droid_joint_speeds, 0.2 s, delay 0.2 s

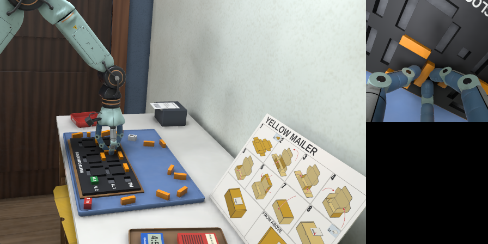R joints -15 18 113 -10 39 -80, 410 95 890, 2 -6 -100, -21 97 -7, 13, tips 0 -19 148, 10 7 146, -10 7 147. Torso joints 227. Base. Camera 417 -1121 1463, 18 92 -35, 98 -15 10

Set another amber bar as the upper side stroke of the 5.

[0.00, 0.00, 0.00, 0.00, 0.00, 0.00, 0.79, 0.000, -0.001, -0.004, 0.013, 0.007, -0.001, -0.013, 0.009, 0.000, 0.000, 0.000, 0.000, 0.00]
